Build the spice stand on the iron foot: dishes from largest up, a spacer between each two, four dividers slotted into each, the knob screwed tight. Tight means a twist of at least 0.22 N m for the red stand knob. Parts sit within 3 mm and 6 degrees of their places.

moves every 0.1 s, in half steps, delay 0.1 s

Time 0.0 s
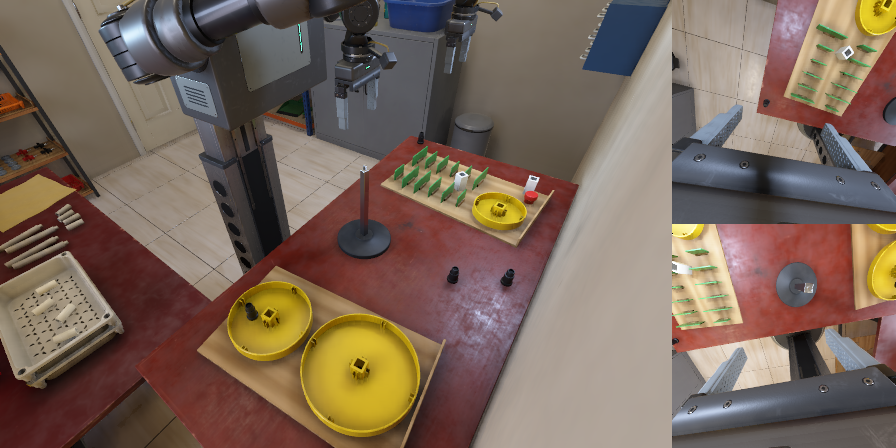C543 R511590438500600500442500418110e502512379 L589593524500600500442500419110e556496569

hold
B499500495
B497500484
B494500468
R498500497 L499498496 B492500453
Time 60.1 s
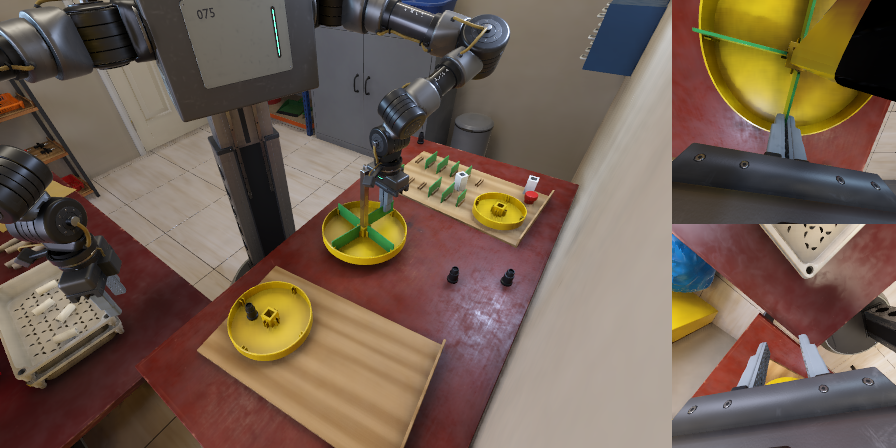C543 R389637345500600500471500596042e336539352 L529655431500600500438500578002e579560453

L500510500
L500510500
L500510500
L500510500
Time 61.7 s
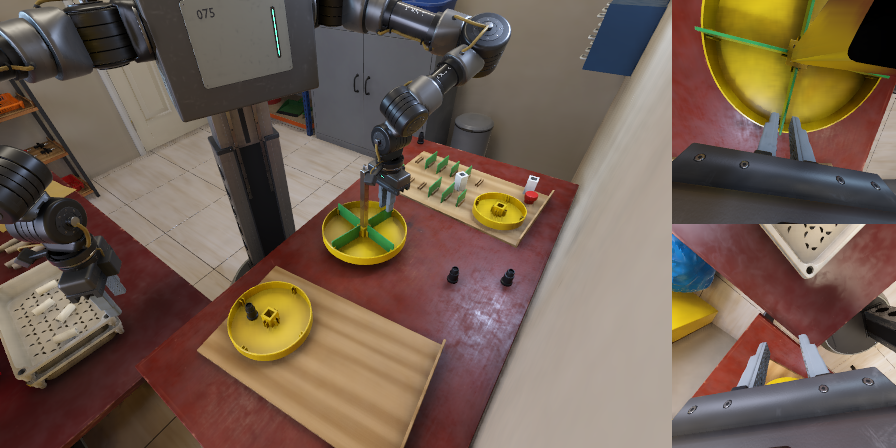C543 R388637345500600500471500596042e336539352 L530653431499600500438499579016e580559455

L559490537491508519500e555480630
L575498549490510524500e550480661
L585498552487510527500e536480672
L585496552486510528500
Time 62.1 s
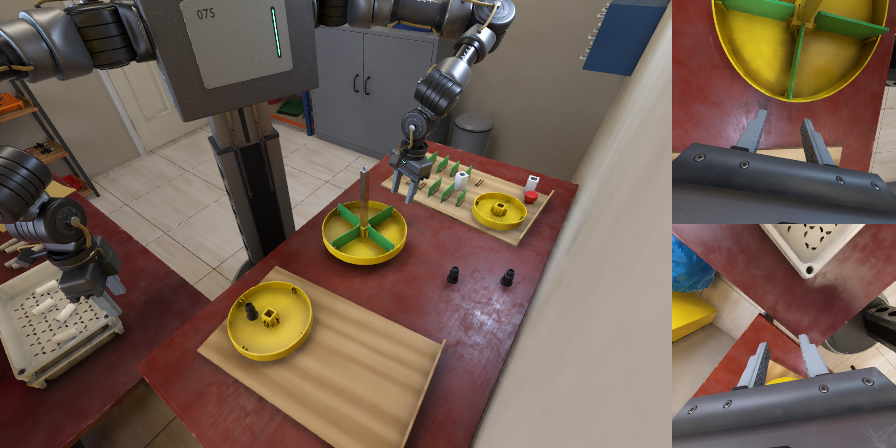C543 R389637345500600500471500596042e335539352 L543650440484599494443496582048e589554480

L585494552484510529500
L584494551484510529500
L584496551484510526500
L588496553484510526500
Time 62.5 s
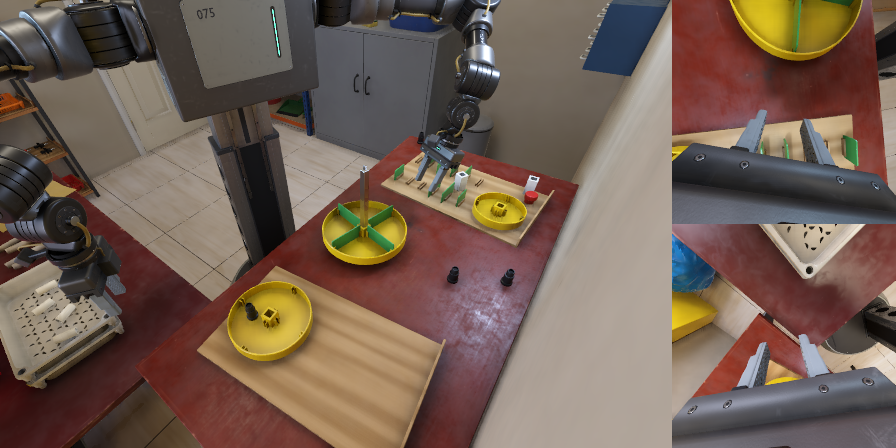C543 R388637345500600500471500596042e335539352 L561649451463592485451494587048e591551510

R502500499 L586496554484508526500
L583496553484508526500
L579494551483510525500
L571494543484508522500
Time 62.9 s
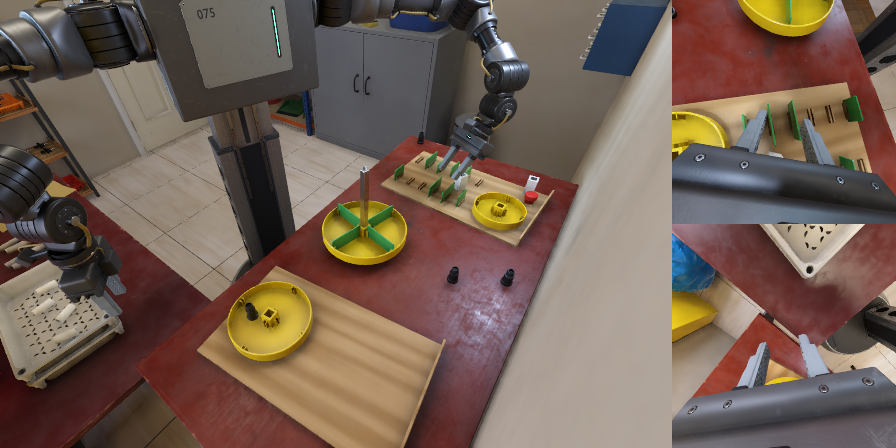C543 R389637345500600500471500596042e336539352 L580648463445580477457496590048e590550519

R498500501 L559498534489506518500e506510451
L537506520493504510500
L521508509495502504500
L506508505
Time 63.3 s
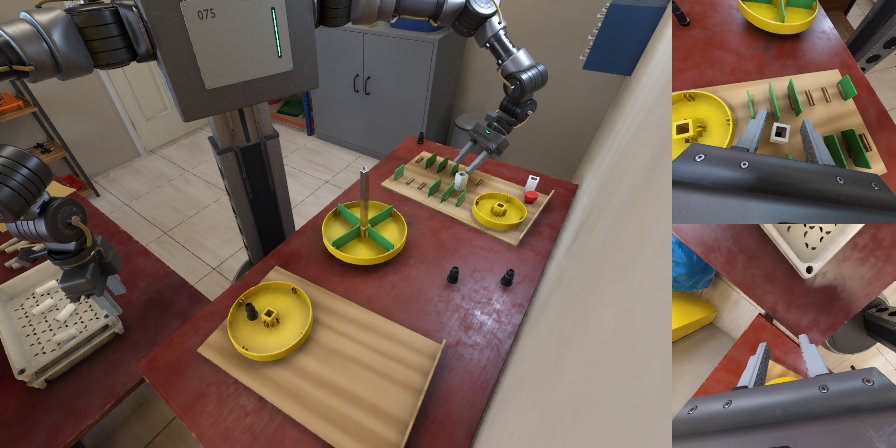C543 R389637345500600500470500596042e335539352 L591648469435571473461500592048e591552511

hold
L498500501
hold
hold
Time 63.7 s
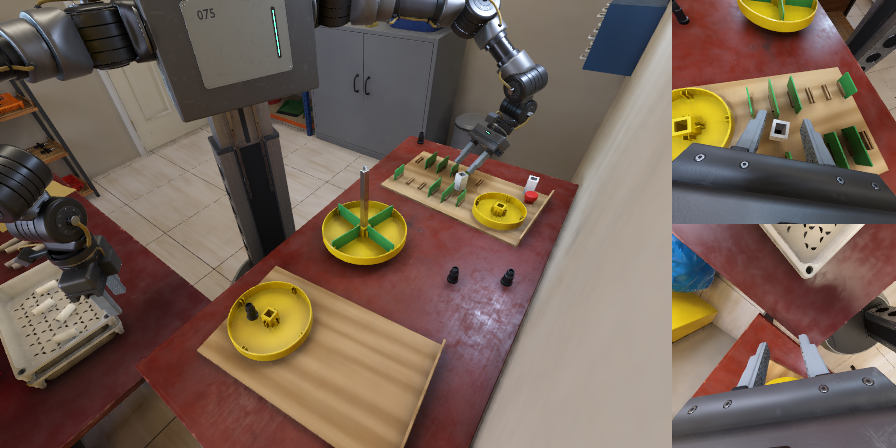C543 R389637345500600500471500596042e335539352 L592649470435571473461500592048e591553510

L499512498500500503500
L498526501
L498540501
L500548500
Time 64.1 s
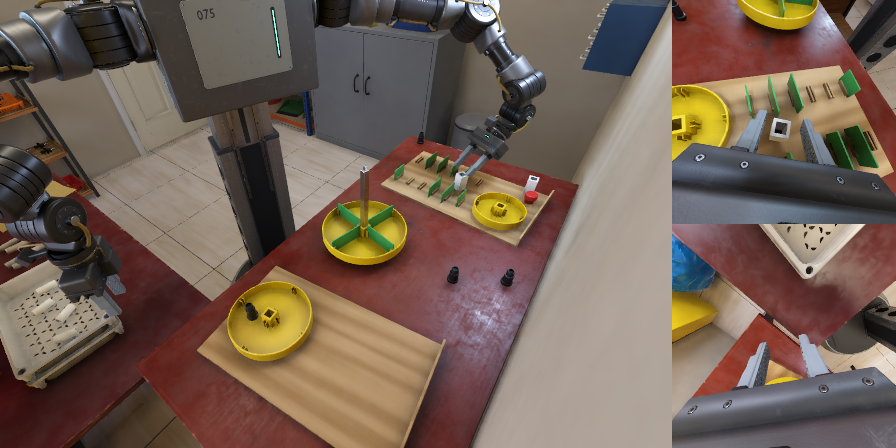C543 R388637345500600500471500596042e335539352 L592653470434570473461500592048e591555508

L500542500
L500528500
L500514500
hold
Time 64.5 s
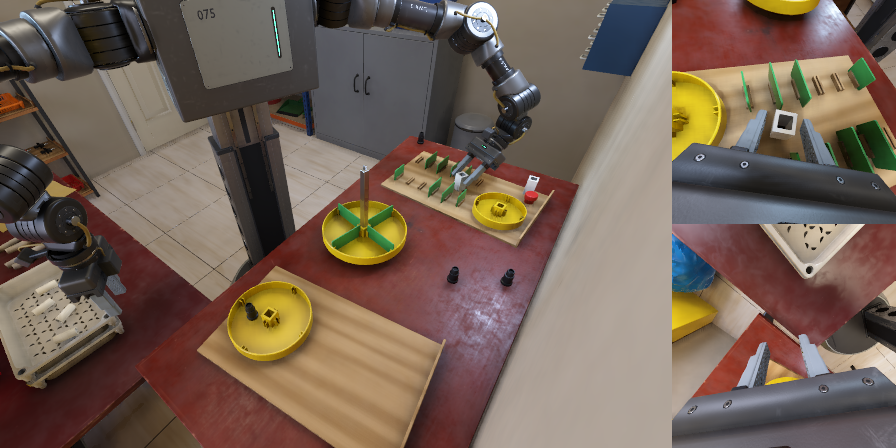C543 R389637345500600500471500596042e335539352 L591661470434570473461500592048e590562504

hold
L500498500500500500460
L500498500500500500460
L500500500500500500460
L500500500500500500460
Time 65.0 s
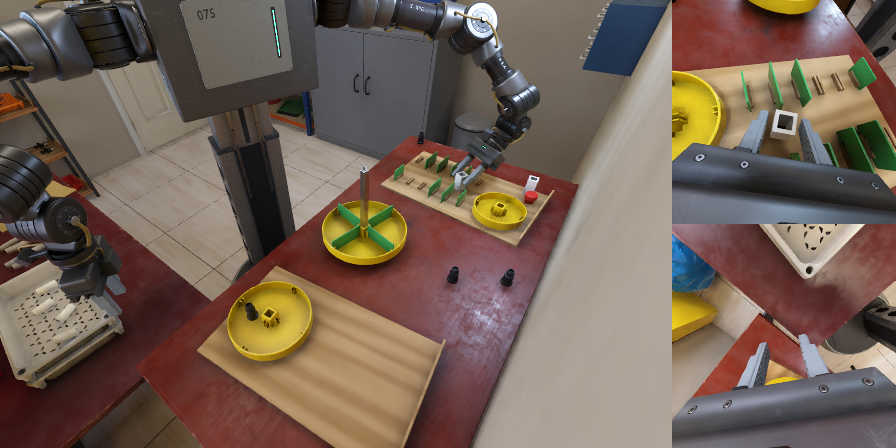C543 R389637345500600500471500596042e335539352 L591661470434570473461500592036e590562504

L500500500500500500471
hold
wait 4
L500486500
L502470499500502500500
